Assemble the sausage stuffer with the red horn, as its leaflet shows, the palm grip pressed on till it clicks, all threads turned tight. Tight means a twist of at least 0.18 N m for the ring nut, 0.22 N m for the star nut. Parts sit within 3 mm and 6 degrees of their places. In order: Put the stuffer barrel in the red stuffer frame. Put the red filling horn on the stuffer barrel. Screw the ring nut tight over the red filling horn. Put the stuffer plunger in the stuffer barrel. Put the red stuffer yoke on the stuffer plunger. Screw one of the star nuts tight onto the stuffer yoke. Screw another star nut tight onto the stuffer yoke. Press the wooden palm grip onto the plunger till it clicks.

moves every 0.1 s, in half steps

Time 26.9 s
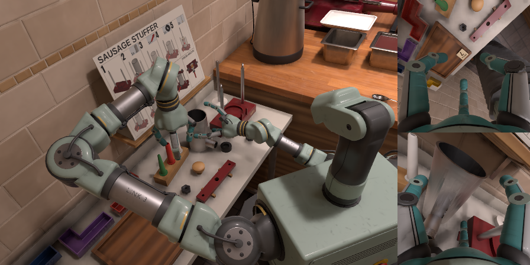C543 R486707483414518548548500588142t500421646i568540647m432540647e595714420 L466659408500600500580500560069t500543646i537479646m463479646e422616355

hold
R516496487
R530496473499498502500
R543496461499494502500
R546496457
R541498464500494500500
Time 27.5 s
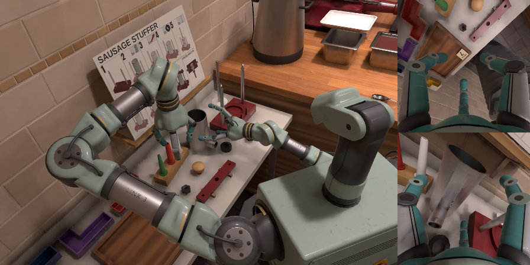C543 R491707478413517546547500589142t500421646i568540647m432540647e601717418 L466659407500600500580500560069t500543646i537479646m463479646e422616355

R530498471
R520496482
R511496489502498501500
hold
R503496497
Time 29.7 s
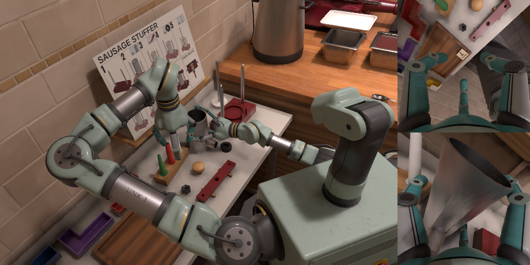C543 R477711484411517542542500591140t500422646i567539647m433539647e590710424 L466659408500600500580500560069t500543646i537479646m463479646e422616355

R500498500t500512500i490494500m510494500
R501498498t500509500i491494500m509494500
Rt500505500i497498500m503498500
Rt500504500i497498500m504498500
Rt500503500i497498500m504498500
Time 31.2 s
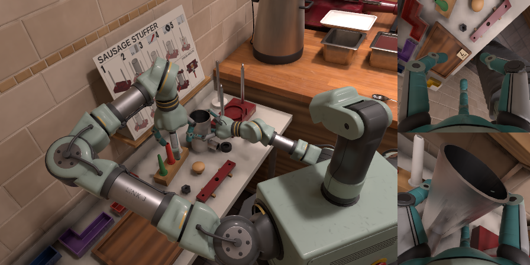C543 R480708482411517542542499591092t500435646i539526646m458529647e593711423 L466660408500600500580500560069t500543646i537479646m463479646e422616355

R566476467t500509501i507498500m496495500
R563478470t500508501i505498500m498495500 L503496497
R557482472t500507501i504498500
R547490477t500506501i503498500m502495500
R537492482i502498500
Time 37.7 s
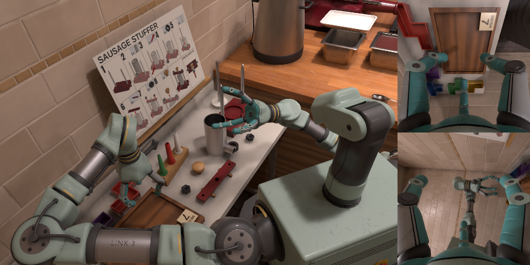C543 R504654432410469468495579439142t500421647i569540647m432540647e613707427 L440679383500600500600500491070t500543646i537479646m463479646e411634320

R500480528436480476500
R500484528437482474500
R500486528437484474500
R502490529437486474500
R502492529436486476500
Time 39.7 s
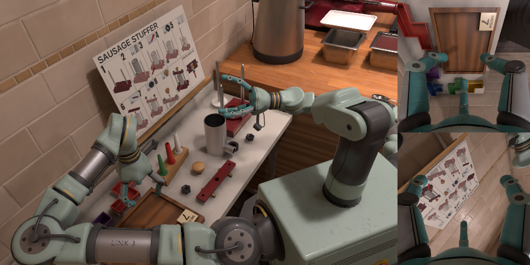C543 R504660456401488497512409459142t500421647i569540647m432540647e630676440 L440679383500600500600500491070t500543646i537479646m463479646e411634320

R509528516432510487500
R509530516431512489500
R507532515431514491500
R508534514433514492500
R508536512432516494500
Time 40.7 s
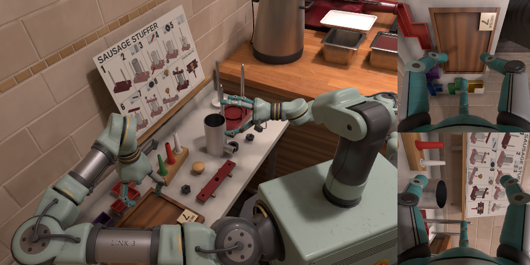C543 R507676463403506522506414551142t500421647i569540647m432540647e634669441 L440679383500600500600500491070t500543646i537479646m463479646e411634320

R511548504435526503500e496526494
R510548502436528506500
R511550500438530506500
R511550500438532506500
R511554500439532509500
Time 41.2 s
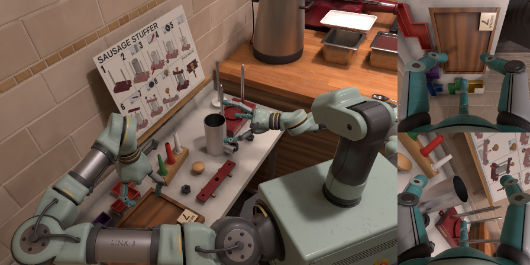C543 R509689464409518538525451584142t500421647i569540647m432540647e633677439 L440679383500600500600500491070t500543646i537479646m463479646e411634320

R511554498440534512500
R512556496442536512500
R513552494446536512500
R511548493453532512500e474584460
R508538495464526510500e474578460
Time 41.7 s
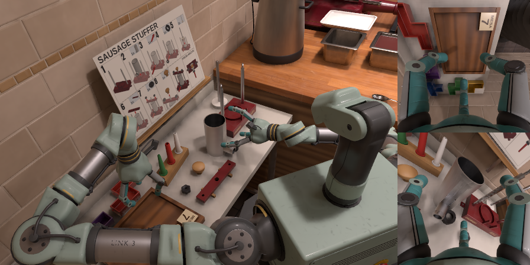C543 R511701464418528550549490587142t500421647i569540647m432540647e630693433 L440679383500600500600500491070t500543646i537479646m463479646e411634320

R506528496474520507500e479566464
R505514498485512505500e484544475
R503508497492508503500e487528482
Re493516489
hold
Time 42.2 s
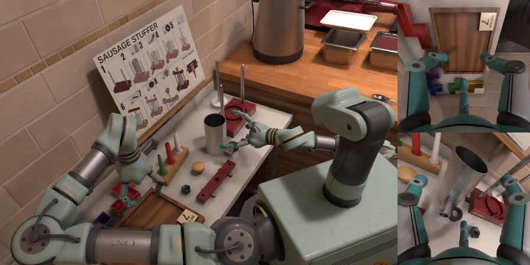C543 R512704464421531553556500583142t500421647i569540647m432540647e627703427 L440679383500600500600500491070t500543646i537479646m463479646e411634320

R503498497500500500500
hold
R503496499
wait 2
R488504510500498500500
R473510520500496500500
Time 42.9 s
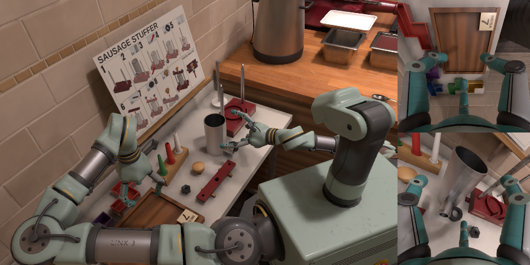C543 R512704464421531553556500583142t500421647i569540647m432540647e626703427 L440679383500600500600500491070t500543646i537479646m463479646e411633320

R461516530
R458516531500496500500
R462514528
R465512525
R466512521
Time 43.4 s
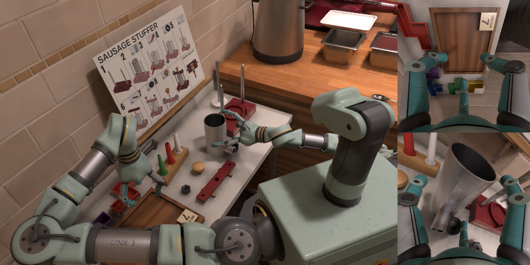C543 R504708470420531551554500584142t500421647i569540647m432540647e619703429 L440679383500600500600500491070t500543646i537479646m463479646e411633320

R466510521
R469510520
R472508517
R481506512
R489502507
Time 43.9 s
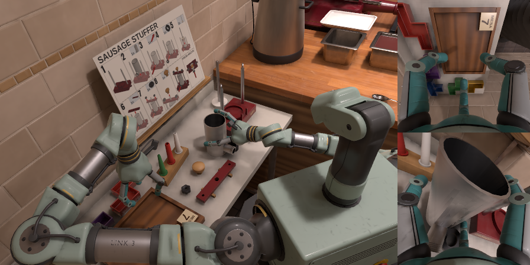C543 R496711475420531551554500584142t500421647i569540647m432540647e611703430 L440679383500600500600500491070t500543646i537479646m463479646e411633320

hold
hold
hold
Rt500504500i496498500m503498500
R501498498t500512500i490494500m510494500
Rt500512500i490494500
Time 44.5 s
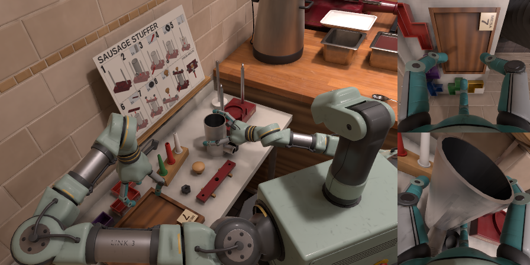C543 R495711475420531551554500584132t500426647i564537647m436537647e611703430 L440679383500600500600500491070t500543646i537479646m463479646e411633320

Rt500509500i490494500m509494500
Rt500505500i497498500m503498500
Rt500504500i496498500m503498500
Rt500504500i497498500m503498500
Rt500494500
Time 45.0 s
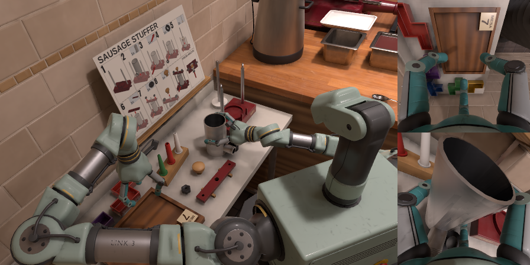C543 R495711475420531551554500584111t500436647i554532647m444532647e610703430 L440679383500600500600500491070t500543646i537479646m463479646e411633320

Rt500502501i494496501m506496501
Rt500517501i478487500m522487500
Rt500531498i464479494m537478495
R503494499t500532498i467481493m536477493
R508484497t500523499i490488498m516481497
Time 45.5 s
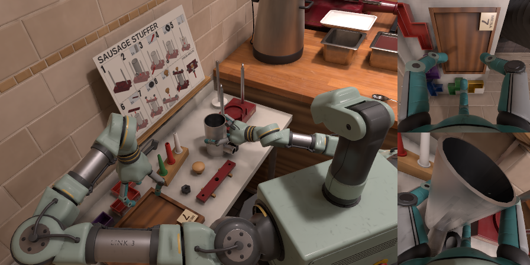C543 R495711475420531551554500584080t500438647i530525645m468530647e610703430 L440679383500600500600500491070t500543646i537479646m463479646e411633320

R517474489t500514500i510493502m493485500e514486509
R531468480t500509501i519495502m484488501 L503496497
R545466470t500506501i521498501m483492500
R556468464t500505501i511500500m491499500
R562480461t500504501i505503500m496500500
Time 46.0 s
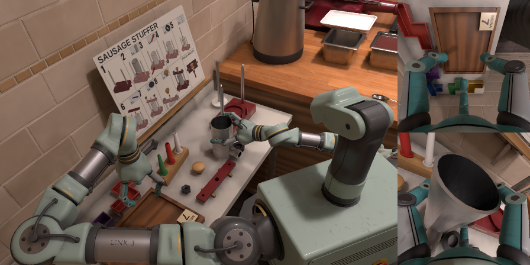C543 R502706471420531551554499584103t500434647i547527647m450531648e617702430 L440679383500600500600500491070t500543646i537479646m463479646e411634320

R559484462t500501501i503504500m499501500
R556490465t500499500i504504500m498500500
R545494472t500499500i504502500e540498491
R534494479t500506499i498496499m502497499e530498494
R520500486t500505500i503498499m498499499e518498496
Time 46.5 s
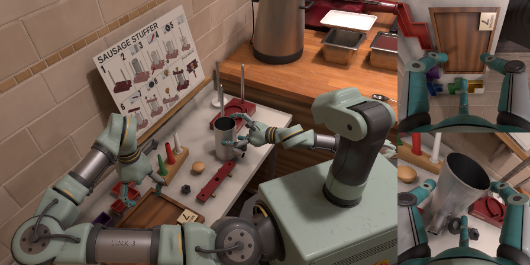C543 R512705465420531551554500584104t500437647i550531647m450530647e627702428 L440679383500600500600500491070t500543646i537479646m463479646e411634320

R512500490m498500499e510500497
Ri504499500e504498500
Ri503499500
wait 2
R503498499t500492499i509503499m493504500
Rt500483499i519509498m485509500
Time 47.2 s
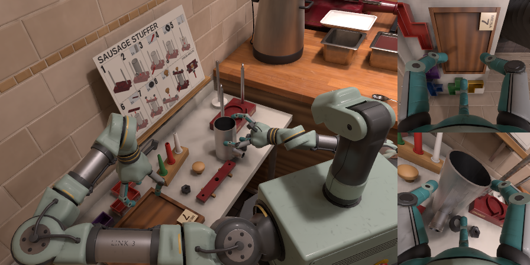C543 R513705464420531551554500584110t500437647i555532647m446531647e628702427 L440679383500600500600500491070t500543646i537479646m463479646e411634320

Rt500487500i521510497m486508500
Rt500491500i509506499
Rt500495500i499501501m497502500
Rt500497500
Rt500499500
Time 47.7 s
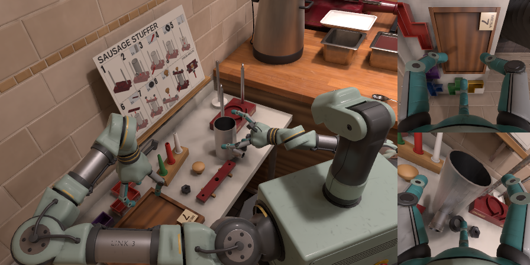C543 R513705464420531551554500584142t500420647i570540646m432540647e628702427 L440679383500600500600500491070t500543646i537479646m463479646e411634320

hold
R511494493
R525488486
R539484476
R548478469
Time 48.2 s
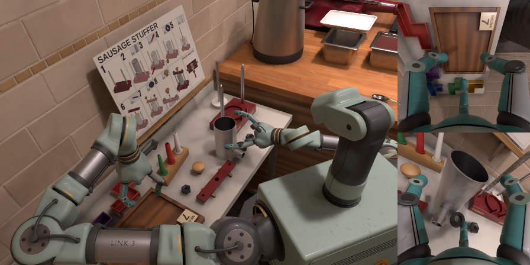C543 R517704462420531551554500584142t500421647i569540646m432540647e631702426 L440679383500600500600500491070t500543646i537479646m463479646e411634320

R548480469
R542482473
R529488479
R519490488
hold
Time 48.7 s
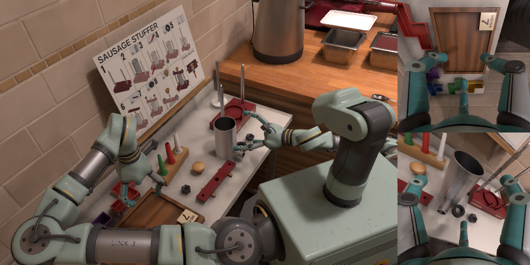C543 R524701457420531551554500584142t500421647i569540646m432540647e638701424 L440679383500600500600500491070t500543646i537479646m463479646e411634320

hold
R503496497
hold
hold
R503498499
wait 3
R500504513494490498500
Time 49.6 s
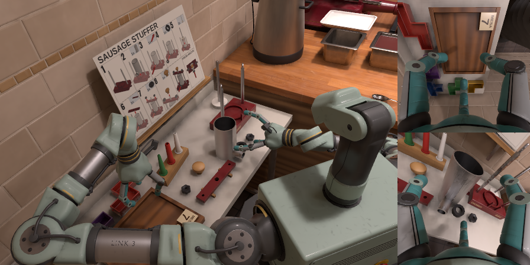C543 R524701457420531551554500584142t500421647i569540646m432540647e639701424 L440679383500600500600500491070t500543646i537479646m463479646e411634320

R497510525491478496500e520442531
R498510529493468497500e530420539
R500506523496464500500
R501504520501468503500
R502504518507476505500
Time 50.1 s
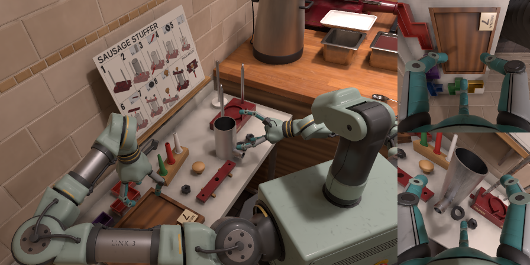C543 R523703461412534533536503593142t500421647i569540646m432540647e644687430 L440679383500600500600500491070t500543646i537479646m463479646e411634320

R501504513
R502504507506494502500
R501500503
R502498501502498501500
hold
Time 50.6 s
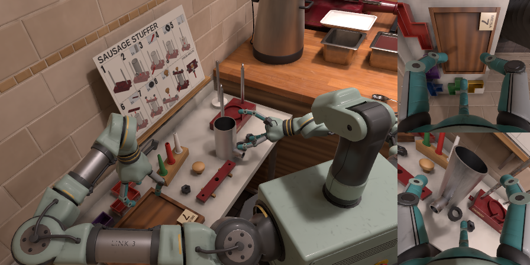C543 R523704463409531528530500596142t500421647i569540646m432540647e645684431 L440679383500600500600500491070t500543646i537479646m463479646e411634320

R501498498
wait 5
R501498496
hold
hold
hold
R489502502
R476506506
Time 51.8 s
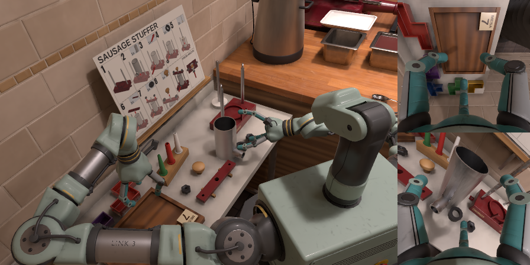C543 R522704463409531528529500596142t500421647i569540646m432540647e644684431 L440679383500600500600500491070t500543646i537479646m463479646e411634320

R467510509
R466510511
R464510510
R464510510
R462512509
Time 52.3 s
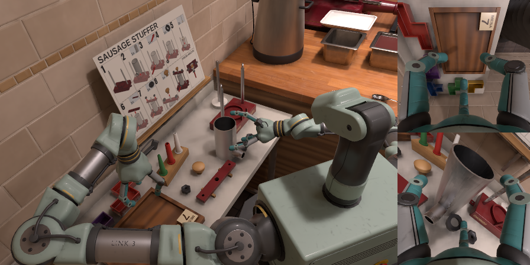C543 R515707466409531528529500596142t500421647i569540646m432540647e637687434 L440679383500600500600500491070t500543646i537479646m463479646e411634320

R462512509
R463512512
R464510510
R467508509
R474508507
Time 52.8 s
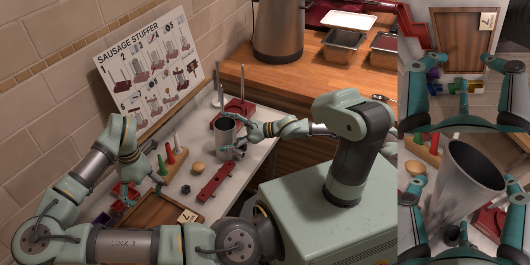C543 R506710468409531528529500596142t500421647i569540646m432540647e628690436 L440679383500600500600500491070t500543646i537479646m463479646e411634320

R481504506
R490502503
hold
hold
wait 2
Rt500504500i496498500m503498500
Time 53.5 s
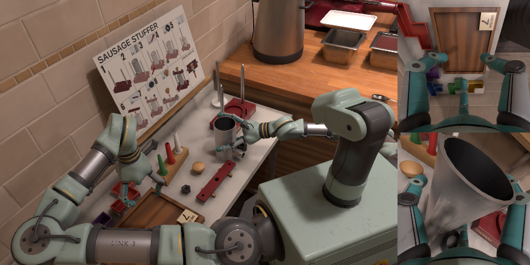C543 R503711469409531528529500596142t500421647i569540646m432540647e625690436 L440679383500600500600500491070t500543646i537479646m463479646e411634320

Rt500512500i489494500m510494500
Ri489494500m510494500
Rt500509500i490494500m509495500
Rt500505500i496498500m503498500
Rt500505500i496497500m503498500
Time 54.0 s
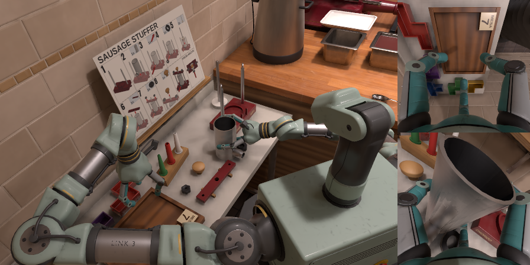C543 R503711469409531528529500596114t500435647i556532647m443533647e625690436 L440679383500600500600500491070t500543646i537479646m463479646e411634320

Rt500504500m503498500
Rt500500499
Rt500502501i493496501m507496501
Rt500516501i477487499m522486500
R503496499t500529499i464479494m536478495
R503496499t500529498i471482495m531478495
